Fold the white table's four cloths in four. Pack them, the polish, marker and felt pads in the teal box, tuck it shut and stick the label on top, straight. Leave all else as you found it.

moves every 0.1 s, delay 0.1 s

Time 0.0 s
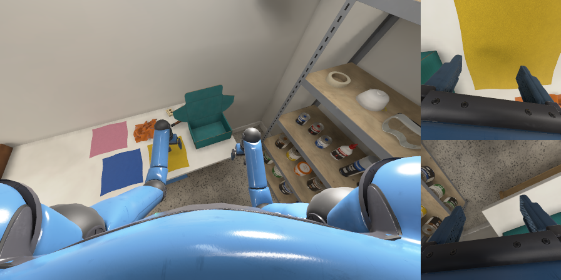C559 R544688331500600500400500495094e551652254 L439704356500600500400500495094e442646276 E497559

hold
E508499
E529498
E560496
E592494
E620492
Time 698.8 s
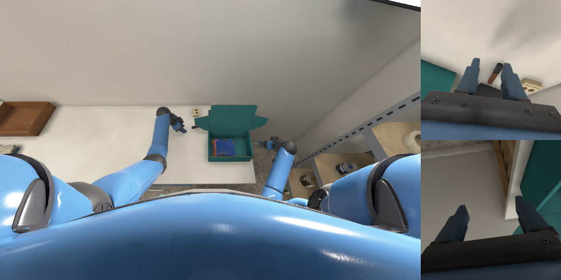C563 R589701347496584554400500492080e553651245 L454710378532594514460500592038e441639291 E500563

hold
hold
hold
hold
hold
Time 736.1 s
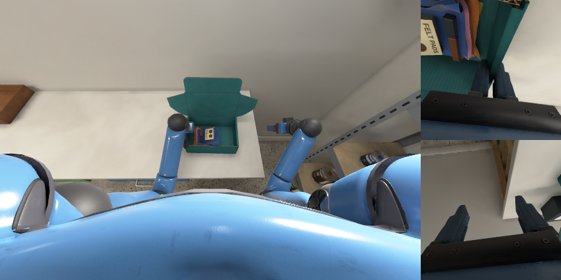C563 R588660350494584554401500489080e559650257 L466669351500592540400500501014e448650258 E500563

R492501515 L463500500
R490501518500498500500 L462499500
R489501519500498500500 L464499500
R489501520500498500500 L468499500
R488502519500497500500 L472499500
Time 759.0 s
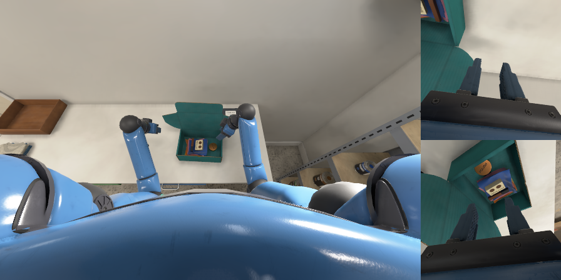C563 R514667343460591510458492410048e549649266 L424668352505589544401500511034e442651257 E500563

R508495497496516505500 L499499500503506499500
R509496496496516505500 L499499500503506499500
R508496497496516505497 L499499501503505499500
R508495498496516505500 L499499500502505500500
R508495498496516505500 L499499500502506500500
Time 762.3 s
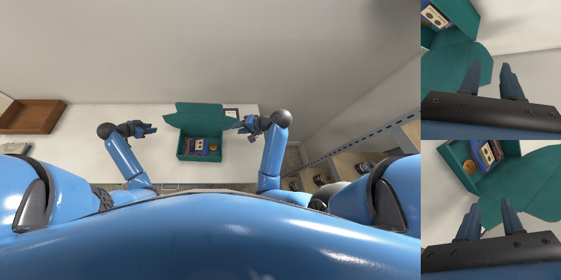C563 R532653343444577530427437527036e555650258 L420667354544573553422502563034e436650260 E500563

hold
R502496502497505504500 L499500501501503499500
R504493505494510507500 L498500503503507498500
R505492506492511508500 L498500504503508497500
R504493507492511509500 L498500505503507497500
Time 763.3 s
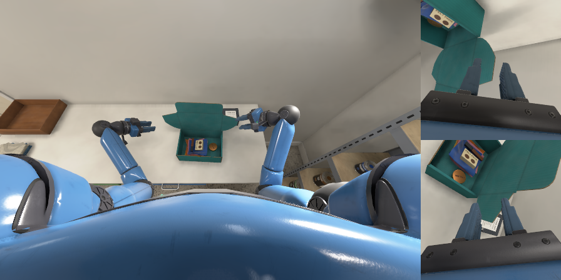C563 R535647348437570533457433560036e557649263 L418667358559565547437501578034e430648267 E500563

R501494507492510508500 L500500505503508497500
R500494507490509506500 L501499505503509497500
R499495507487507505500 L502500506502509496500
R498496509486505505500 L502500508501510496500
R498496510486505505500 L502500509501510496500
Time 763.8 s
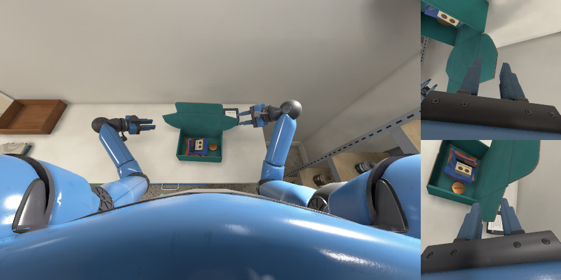C563 R535644352433568530477442578033e558648269 L419667361571558540451501587034e425645273 E500563

R497496511486505505500 L502500510501510496500
R496495512486505505500 L503500510501510496500
R495495512486505505500 L503499510502510497500
R494495512486505505500 L502499510502510497500
R494496512486505505500 L502500510501510496500
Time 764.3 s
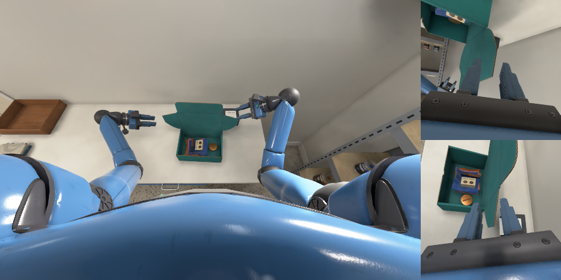C563 R533642359429568518490464593033e560644280 L420667367581552526469501595034e419639284 E500563

R493496511486505505500 L503501510501510496500
R492495510486505505500 L503501508502510496500
R491495510486505505500 L503500506502510496500
R490495508486505505500 L504500504501510497500
R487495507487505505497 L505501502501509497500
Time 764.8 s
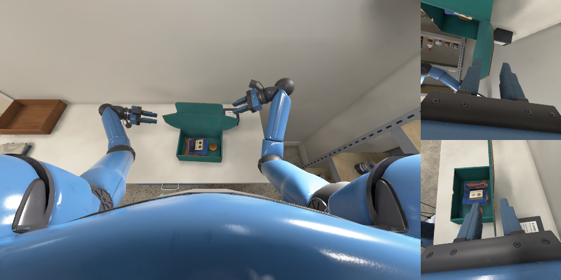C563 R529639365424564507501491600033e561639290 L422668371589544511488500599034e412628297 E500563

R478495505493503503500 L509504501501506498500
R471496504498501501500 L512506501
R479497502 L509504500
hold
hold
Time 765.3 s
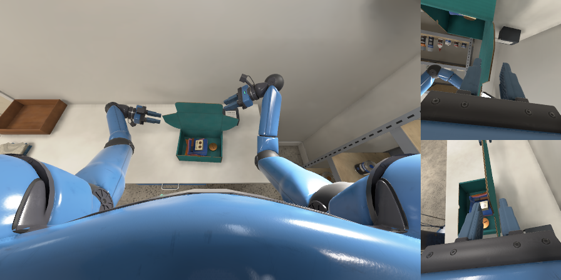C563 R518637367421562504505500600030e558637294 L427670372591542504495500600034e412624302 E500563

hold
hold
R500500500
hold
hold
hold
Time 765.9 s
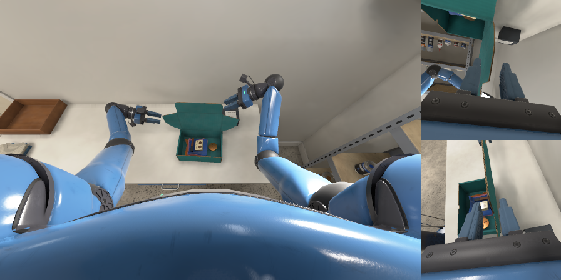C563 R518637367421561504505500600030e557637294 L427670372590542504495500600034e412624302 E500563

R495503500500500500497
R491507500500500500496
R490508500
R489508500
R489508500
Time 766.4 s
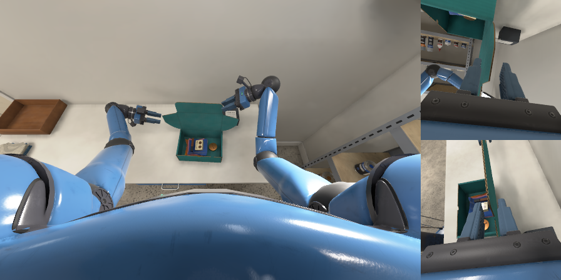C563 R514640368421561504505500600026e556638293 L427670372590542504495500600034e412624302 E500563

R490507500
R494504500
hold
R501500500500500500497
hold
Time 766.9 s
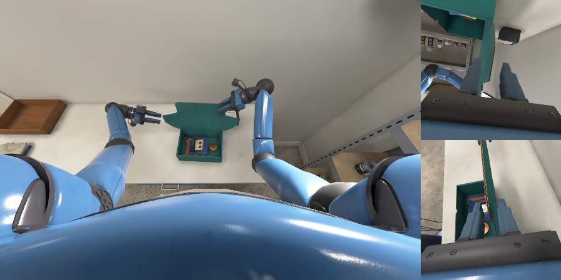C563 R511643368421562504505500600026e554638292 L427670372590542504495500600034e412624302 E500563

hold
hold
hold
R500500499500500500496
hold
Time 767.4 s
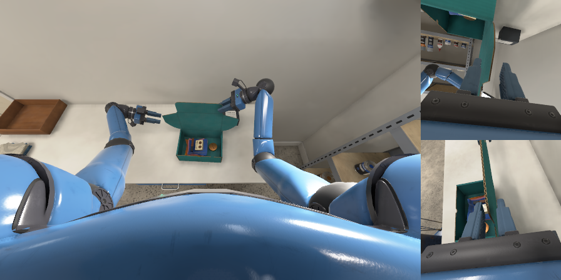C563 R511643368421562504505500600019e555638292 L427670372590542504495500600034e412624302 E500563

R500499500500500500496
R500499500
R500500500500500500496
hold
R500500499500500500497
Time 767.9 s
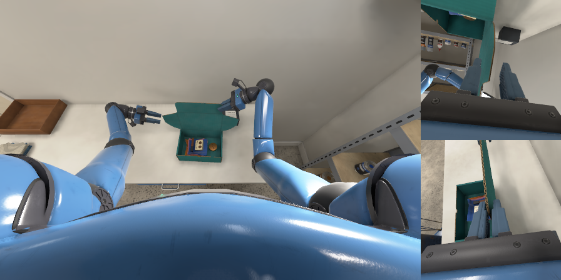C563 R511643368421562504505500600011e554638292 L427670372590542504495500600034e412624302 E500563

hold
R500499500500500500497
hold
hold
hold
R500499498505501500500
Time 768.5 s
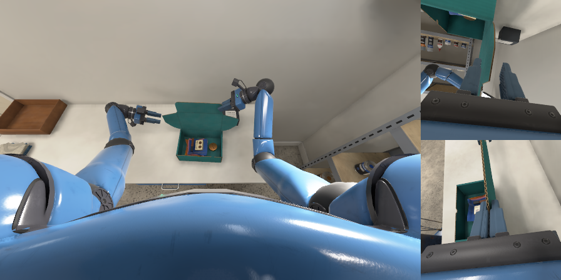C563 R511643368421562504505500600006e554638292 L427670372590542504495500600034e412624302 E500563

R500499496509501500500
R500500495511500499500
R500500495512500499500
R500500495513500500500
R500501495514500500500
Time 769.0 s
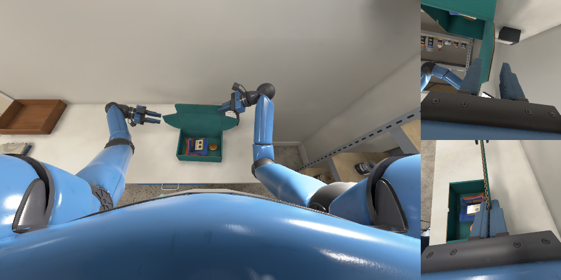C563 R511643366422561514506485599007e554642286 L427670372590542504495500600034e412624302 E500563

R499501496514500499500
R499502496514500499500
R500502496515500499500
R500502495515500499500
R500503496515500500500
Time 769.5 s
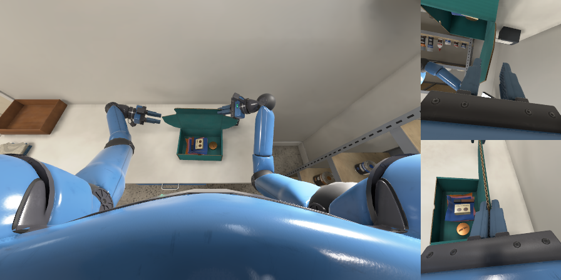C563 R511644363423557529505460591007e554646275 L427670372590542504495500600034e412624302 E500563

R500503496515500500500
R500504496515501499500
R500504496516501499500
R500504497515500499500
R500505497515500499500
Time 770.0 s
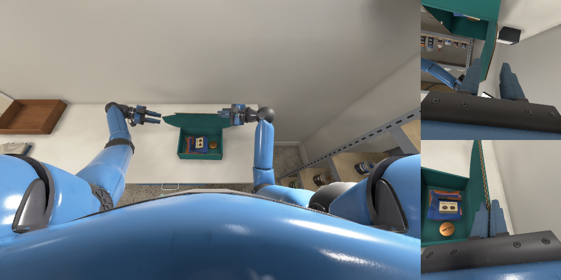C563 R511645361424547544505436577007e553650262 L427670372590542504495500600034e412624303 E500563

R500505498514500499500
R500505498513500499500
R500505498513500499500
R499505498513500500500
R499505499512500500500
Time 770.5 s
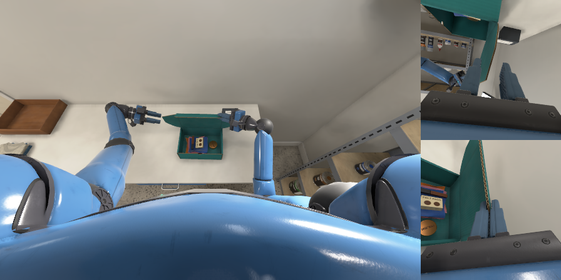C563 R511647359424536554503419558007e553651252 L427670372590542504495500600034e412624303 E500563

R500505499510500499500
R500504499506501499500
hold
R500502501500500500500
hold
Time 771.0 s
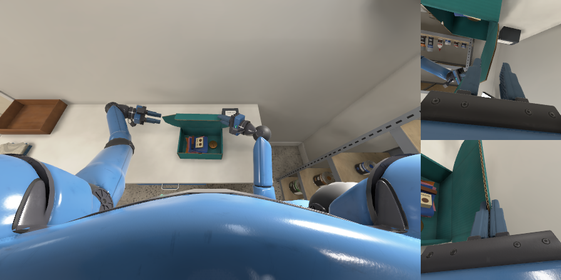C563 R511648358425528560503411545007e553651246 L427670372590542504495500600034e412624303 E500563

hold
R499502500504500500500
R499502499509500500500
R500503499512500499500
R500504499513500499500
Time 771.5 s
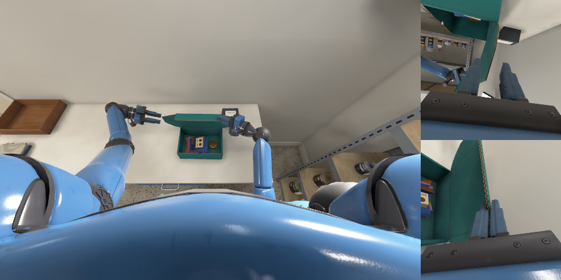C563 R511649358425524561503408539007e553651244 L427670372590542504495500600034e412624302 E500563

R500504499513500500500
R500504498514501500500
R500504499514501499500
R500505499515500499500
R500505500516500499500
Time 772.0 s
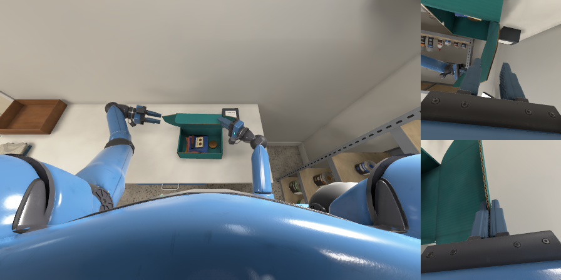C563 R510651357425508565501401513007e552651239 L427670372590542504495500600034e412624302 E500563

R500505500516500499500
R500505500515500499500
R500505501515500499500
R500505501516500499500
R500505501516501499500
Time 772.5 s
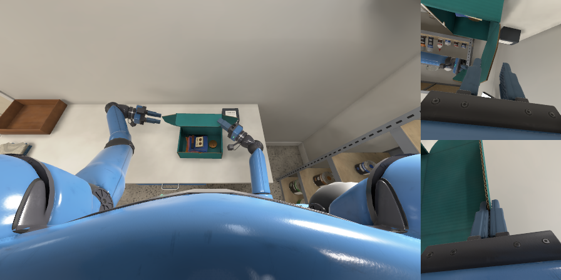C563 R510654357424492565500401487007e552651240 L427670372590542504495500600034e412624302 E500563

R500504501515501499500
R500504501515500499500
R501504501515500499500
R501504502514500500500
R500503502514500500500
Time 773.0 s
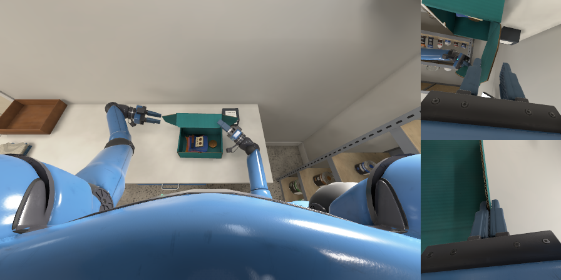C563 R511657358425475561498408460007e553651245 L427670372590542504495500600034e412624302 E500563

R500503501513500499500
R500503502512500499500
R500502502511500499500
R500501501507500500500
R500500500503500500500
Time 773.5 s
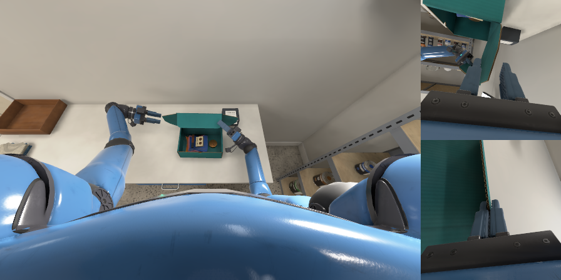C563 R511659359424463553498420441007e553651253 L427670372590542504495500600034e412624302 E500563

hold
hold
R500499499
hold
R500500499
hold
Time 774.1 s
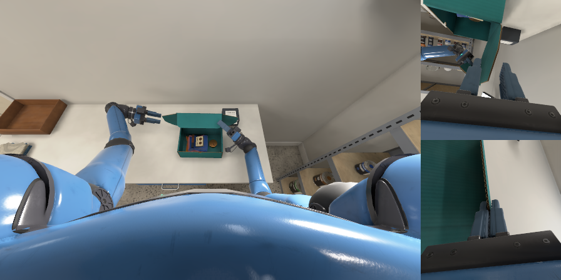C563 R511659359424462553497421439007e553651254 L427670372590542504495500600034e412624302 E500563

hold
hold
R500499499499500500503
R500498498496500500510
R500497498493500501500
R500495497491500501518
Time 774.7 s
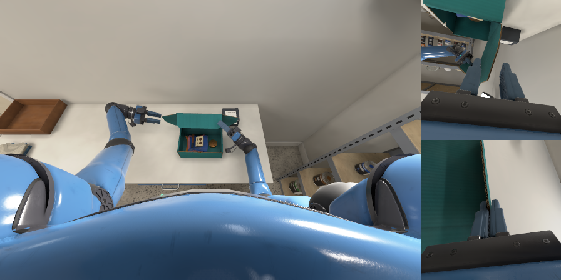C563 R511659359424464555498418443007e553651252 L427670372590542504495500600034e412624302 E500563

R499496497488500500500
R499496497485500500505
R500495498484500501500
R500495498485500501504
R500495499486500501500
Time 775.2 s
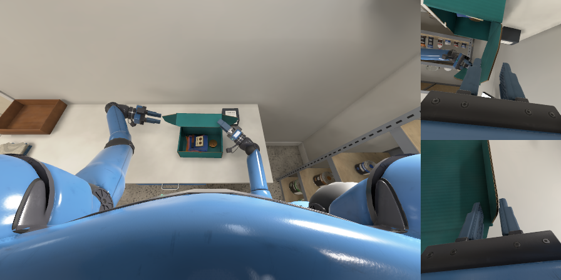C563 R510656358425479562499406466034e553651244 L427670372590542504495500600034e412624302 E500563

R501495499486500501500
R500496499489500500500
R500497499493500500500
R500498499496500500500
hold
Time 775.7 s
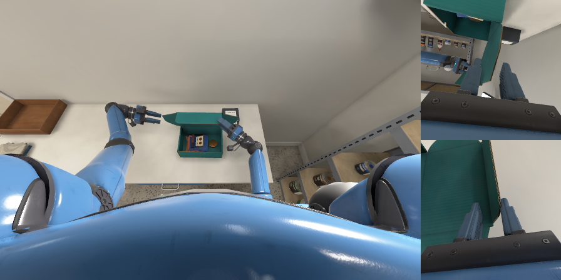C563 R510654357425491565500401486034e552651239 L427670372590542504495500600034e412624302 E500563

hold
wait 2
R501499499497500501510
R501497499493500501520
R501496498491500500500
R502497498491500500528
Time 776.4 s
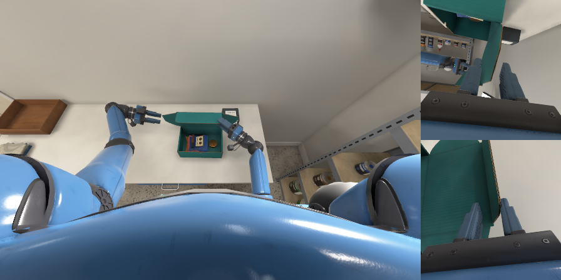C563 R511653357425494566500400492034e552651238 L427670372590542504495500600034e412624302 E500563

R502497498492500500500
R502497499493500500505
R502498499494500500500
R502498498495500501500
hold
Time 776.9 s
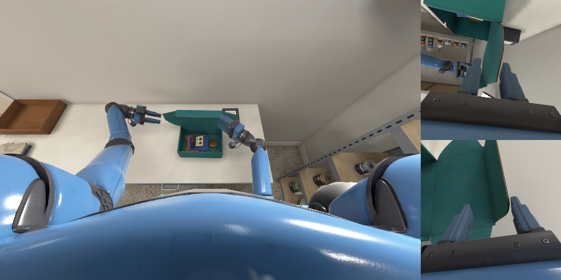C563 R512652356425504566500400506066e552651237 L427670372590542504495500600034e412624302 E500563

hold
hold
R501500500 L501500500 B500501500
R503500500 L504500500 B500503500
R506499500 L506500500 B500506500
R508499500 L508500500 B500509499
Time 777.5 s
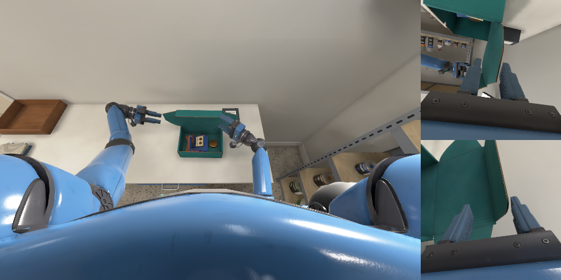C563 R513652356425505566501400509066e552651237 L427670372590543504495500600034e412624302 E500563

R510499500500499499500 L510499500 B500512499
R511500500 L511500499 B500513500
R512500500500500500500 L512500499 B500514500
R513500500 L513500500 B500514499
R513499500 L513500500 B500513499
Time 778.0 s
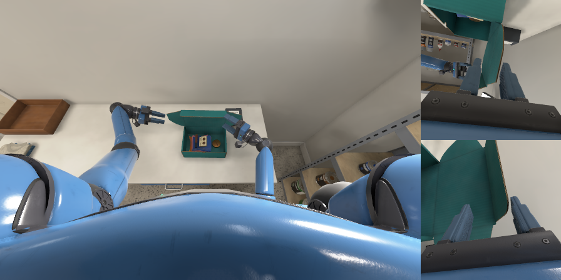C563 R519652356425505566501400509066e552651238 L434670372590542504495500600034e417628300 E500563

R511499500 L511499500 B500510500
R508500500 L509499500 B500508500
R506500500 L506500499 B500505500
hold
L501499500
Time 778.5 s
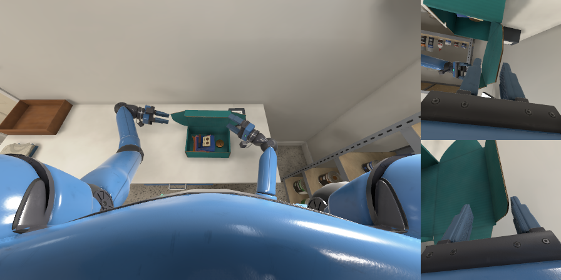C563 R524652356425505566501400509066e552651239 L439670372590542504495500600034e420631298 E500563

hold
hold
hold
hold
hold
